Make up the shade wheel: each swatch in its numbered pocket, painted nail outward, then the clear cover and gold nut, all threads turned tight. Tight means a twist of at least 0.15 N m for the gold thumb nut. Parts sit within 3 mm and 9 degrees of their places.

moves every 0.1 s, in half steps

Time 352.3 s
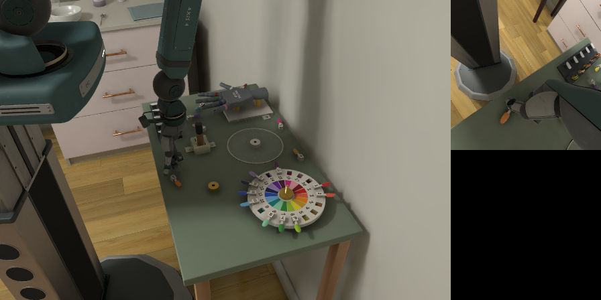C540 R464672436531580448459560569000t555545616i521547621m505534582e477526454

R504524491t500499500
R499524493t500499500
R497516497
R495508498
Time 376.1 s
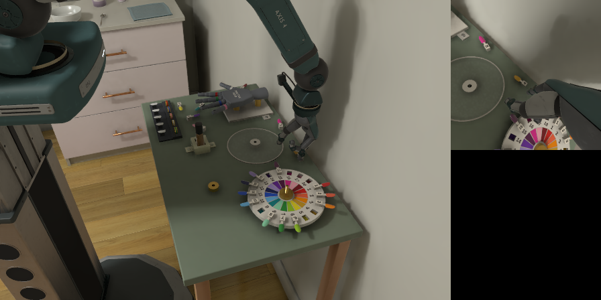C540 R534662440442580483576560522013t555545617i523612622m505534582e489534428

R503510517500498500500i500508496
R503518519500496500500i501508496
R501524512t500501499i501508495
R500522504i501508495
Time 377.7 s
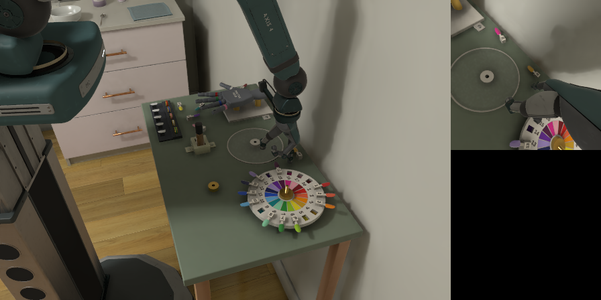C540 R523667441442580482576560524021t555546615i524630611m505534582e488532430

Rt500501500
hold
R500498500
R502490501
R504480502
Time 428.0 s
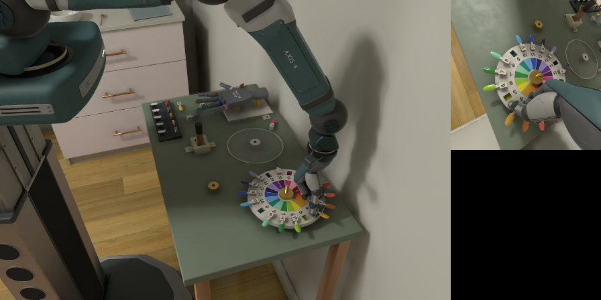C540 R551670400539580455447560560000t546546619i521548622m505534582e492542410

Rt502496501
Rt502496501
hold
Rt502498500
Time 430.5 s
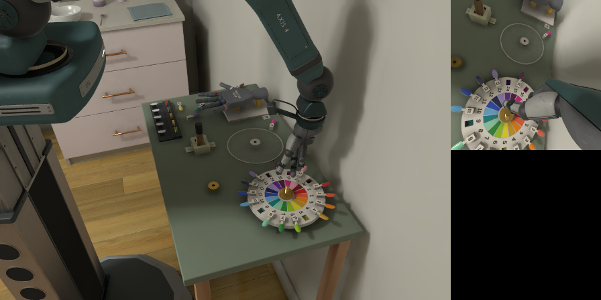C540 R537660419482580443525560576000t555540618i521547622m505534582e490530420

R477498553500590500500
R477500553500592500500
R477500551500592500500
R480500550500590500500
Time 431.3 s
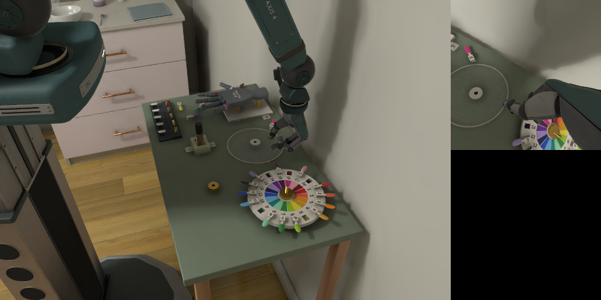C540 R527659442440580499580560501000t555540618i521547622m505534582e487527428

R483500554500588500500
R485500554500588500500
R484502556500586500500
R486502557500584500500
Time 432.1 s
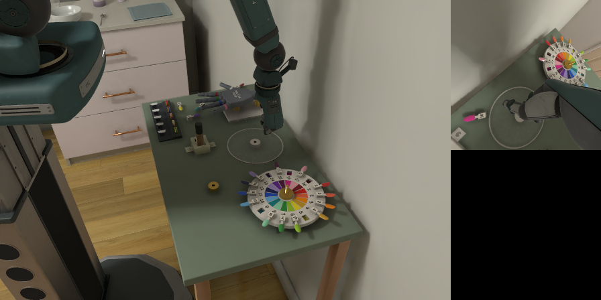C540 R522660470483580558522560423000t555540618i521547622m505534582e482524443

R493506565500580500500
R495508566500580500500
R498512565500574500500
R502516560500568500500
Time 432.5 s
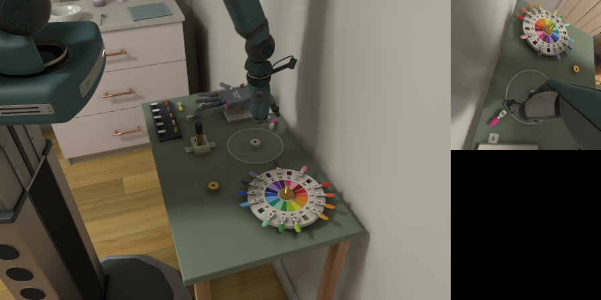C540 R523662482513580559482560422000t555540618i521547622m505534582e478527452

R504528550500556500500
R505536537500542500500
R504536521500524500500
R501530507
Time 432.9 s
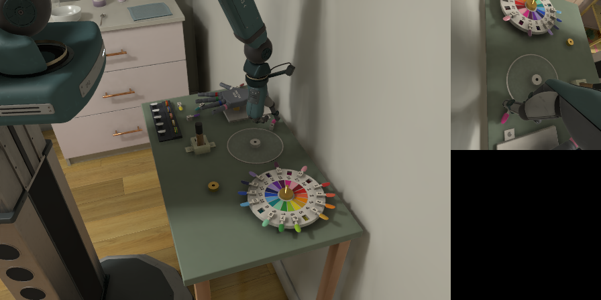C540 R524669491530580551459560431000t555540618i521547622m505534582e477535458

R500520500501502498500
R501510498
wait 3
Rt500505498i500501500
hold
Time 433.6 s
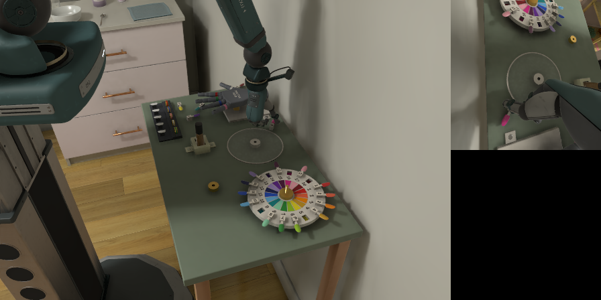C540 R525672491531580552459560432000t555541618i521547621m505534582e477538459

hold
Rt500502499
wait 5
R502500505t500499500
R503504508
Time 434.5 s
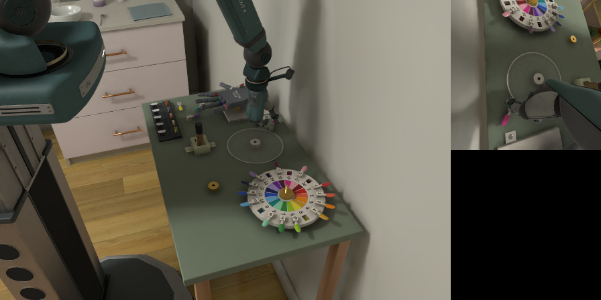C540 R525672491531580552459560432000t555545616i521547622m505534582e477538459

R504514511
R505524509
R505524502
R505516498
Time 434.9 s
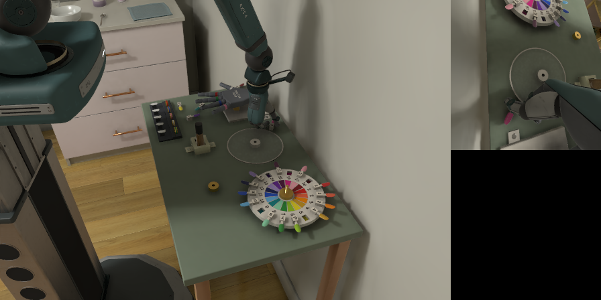C540 R526675493531580551459560432000t555544616i521548622m505534582e478543460

R503508497
hold
R503500499
hold
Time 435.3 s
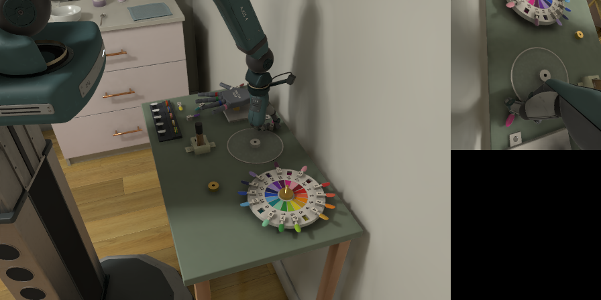C540 R526677492531580552459560432000t555544616i521548622m505534582e478544459

hold
hold
Rt497502501
hold
Rt497501501
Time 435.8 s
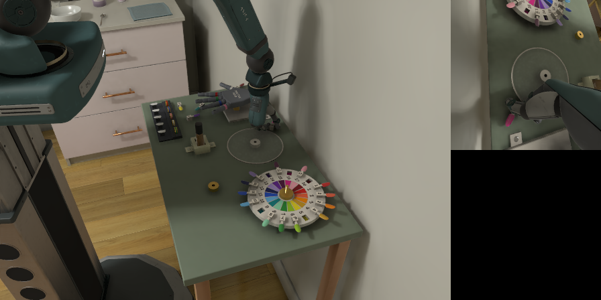C540 R526677492531580552459560432000t553546617i521548622m505534582e478544459

Rt497499501
hold
Rt497499501
Rt497501501
Rt497503500
Rt497503500
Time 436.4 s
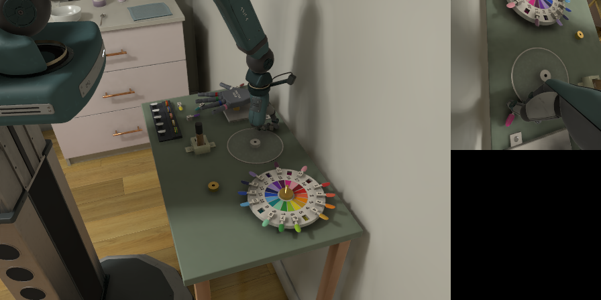C540 R526677492531580552459560432000t548546619i521548622m505534582e478544459

Rt497502500
Rt497502500
hold
Rt497502500
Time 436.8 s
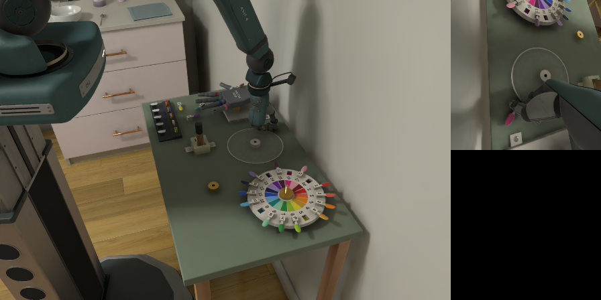C540 R526677492531580552459560432000t546547618i521548622m505534582e478544459

Rt498501500
R498498499
R500492500
R500482500
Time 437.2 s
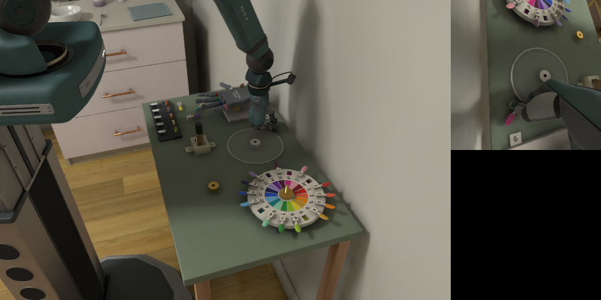C540 R526676492532580552459560432000t546548618i521548622m505534582e478543459

R499470497
R496460494500498500500
R487456475500496500500
R476458450499492502500
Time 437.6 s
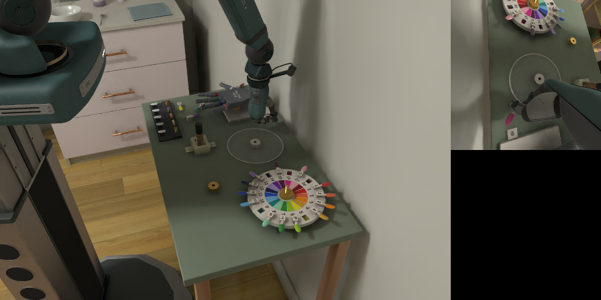C540 R525668490531580552460561431000t546548618i521548622m505534582e477535458

R469468421499490502500
R468480399500486500500
R476490382500486500500
R488494374500486500500
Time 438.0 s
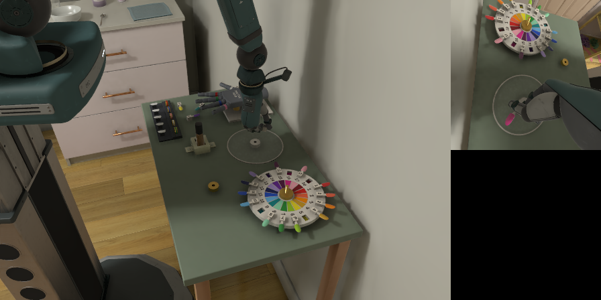C540 R519663470526580555466561428000t546548618i521548622m505534582e479524448

R506498372499486502500
R524500375499488502500
R540504391499490502500
R547506409500490500500
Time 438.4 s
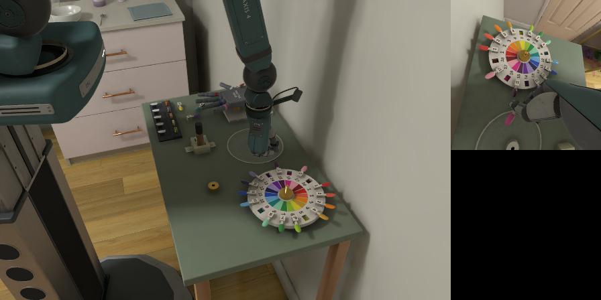C540 R523663444520580557473560425000t546548618i521548622m505534582e485522430

R547508433500492500500
R543510451500494500500
R532514473500496500500
R516516488
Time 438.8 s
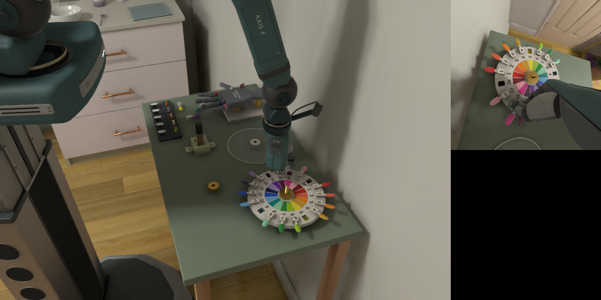C540 R531666433517580558476560424000t546548618i521548622m505534582e488526422

R506512496
R503508499
hold
hold
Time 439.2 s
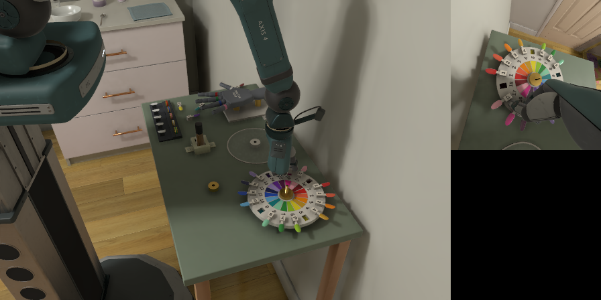C540 R532668433517580558476560424000t546548618i521548622m505534582e489528421

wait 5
R499502502500502500500
R500506504500506500500
R501508503
R502508501
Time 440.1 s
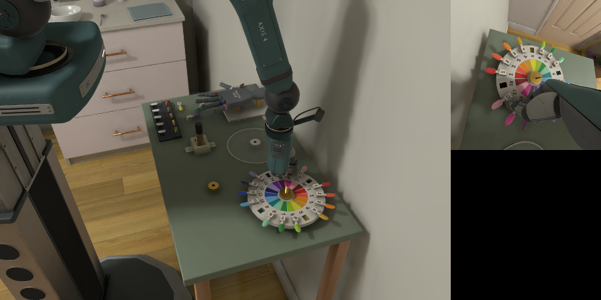C540 R532668433519580557474560424000t546548618i521548622m505534582e489529422

R498506499
R496504500
R498502499
R503502499
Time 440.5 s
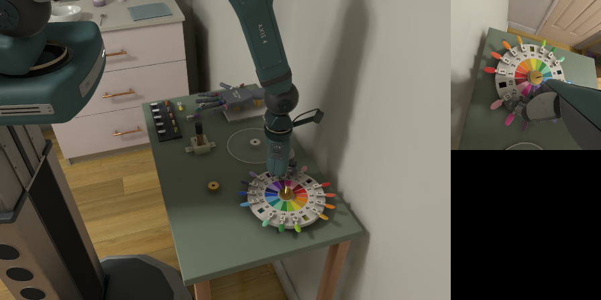C540 R532669433519580557474560424000t546548618i521548622m505534582e489530422

R503502499
R500502500
R497502501
hold
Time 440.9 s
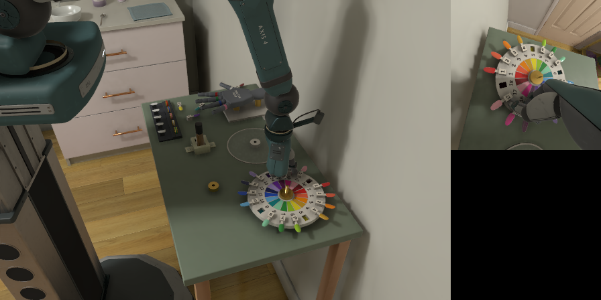C540 R532670433519580557474560424000t546548618i521548622m505534582e489530422

R500500500
hold
hold
Rt502496501i500499499
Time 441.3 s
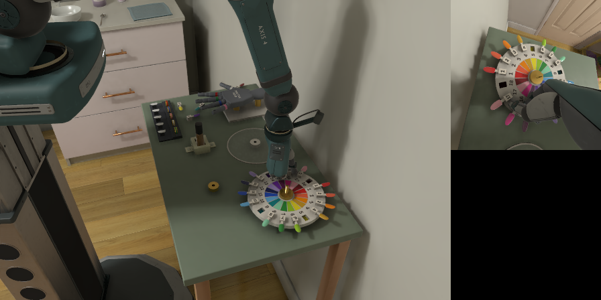C540 R532670433519580557474560424000t546548618i521548622m505534582e489531422

hold
Rt502496501i500498499
Rt502496501
Rt502496501i499500500
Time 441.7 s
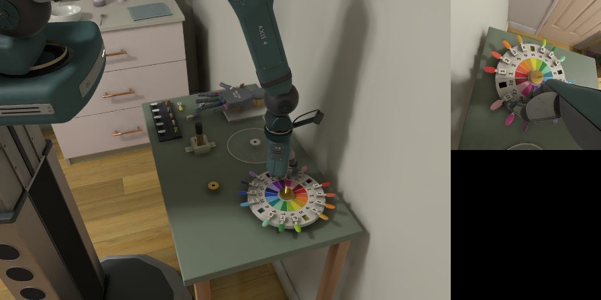C540 R532670433519580557474560424000t548544619i521547621m505534582e489531422

Ri500501501
Rt501498501
hold
Rt500499500
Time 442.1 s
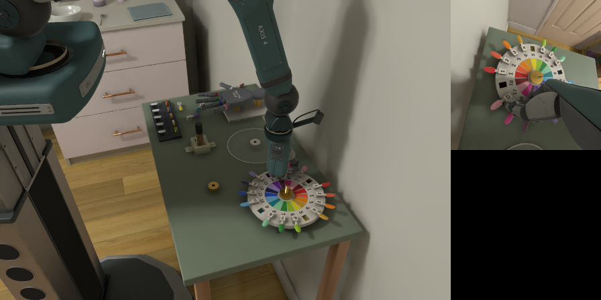C540 R532670433519580557474560424000t550540620i521548622m505534582e489530422

Rt500499500
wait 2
R500492500
R499482502
R496470505t499500500
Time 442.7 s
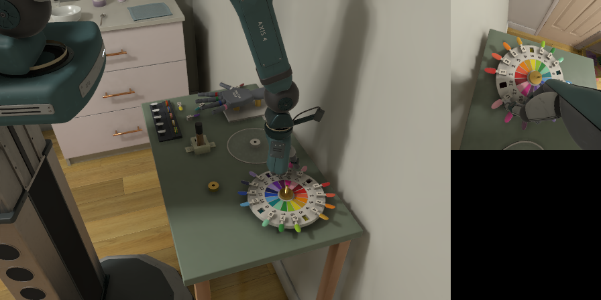C540 R532668433519580557474560424000t550539620i521548622m505534582e489529422

R488466512500496500500t498500501
R470470533500492500500
R451480553500488500500t498500501
R435488574500482500500
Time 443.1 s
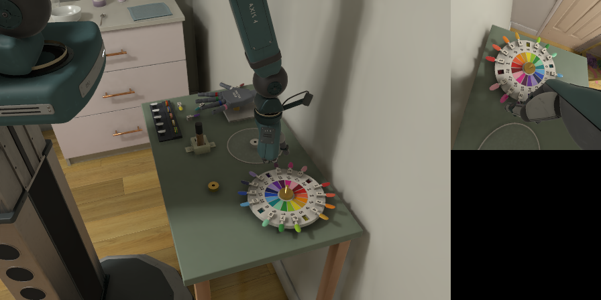C540 R526662440516580558478560423000t548539621i521548622m505534582e486522426

R424492587500478500500
R415494594500474500500t499500500
R411496596500472500500
R411498598500472500500
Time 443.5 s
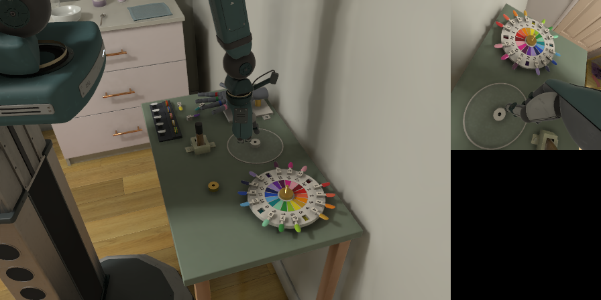C540 R506661462504580560495560420000t546539621i521548622m505534582e479517441

R413498599500470500500
R413498599500468500500
R413498599500468500500
R411500598500466500500
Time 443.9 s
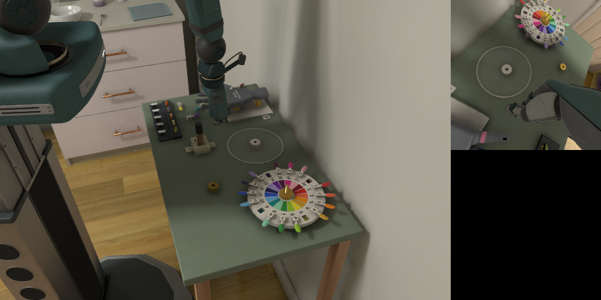C540 R487661483490580560513560421000t546539621i521548622m505534582e469516458

R411500598500466500500
R412500601500468500500
R412498601500468500500
R413498599500468500500
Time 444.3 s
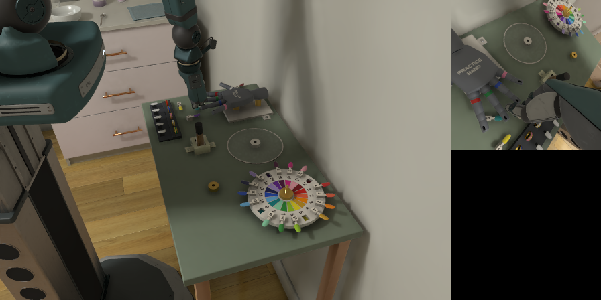C540 R467661504476580555532560427000t546539621i521548622m505534582e454517473

R415500598500470500500
R421500590500474500500
R430498580500478500500
R442498566500482500500
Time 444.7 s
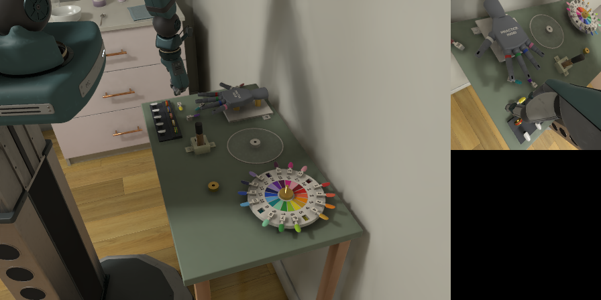C540 R451660523467580550544560433000t546539621i521548622m505534582e440519483

R456500550503486499500
R469500535503492499500
R481498522500496500500
R491498511
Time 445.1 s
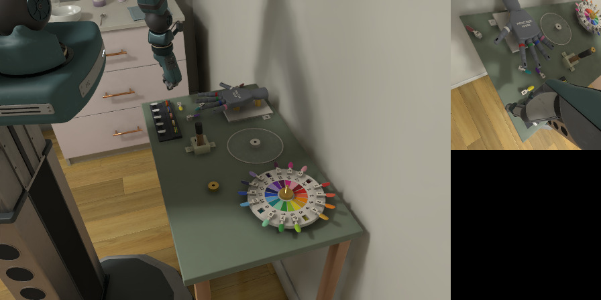C540 R445660530464580548548560436000t546539621i521548622m505534582e435521486

R496500505500498500500
hold
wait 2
Rt506506496i500511502
Rt507506496i499511502
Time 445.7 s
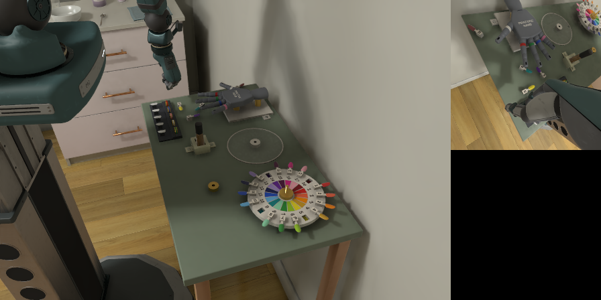C540 R444661530464580548549560437000t546540621i521548622m505534582e434521486

Rt506505496i499519505
Rt504502497i500519504
Ri501520503
Ri501520501
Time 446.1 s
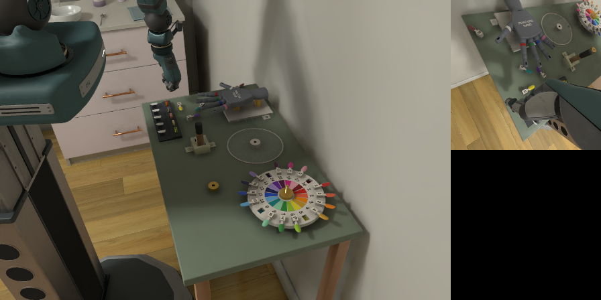C540 R444661530464580548549560437000t554545616i521573627m505534582e434521486

Rt501500500i501520500
Ri501520498
Ri501520496
Ri501519495
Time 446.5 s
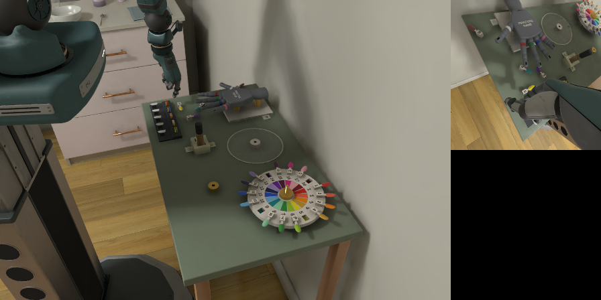C540 R444661530464580548549560437006t555545616i522598626m505534582e434521486

Ri501518494
Ri501515493
Ri501510495
Ri501508496
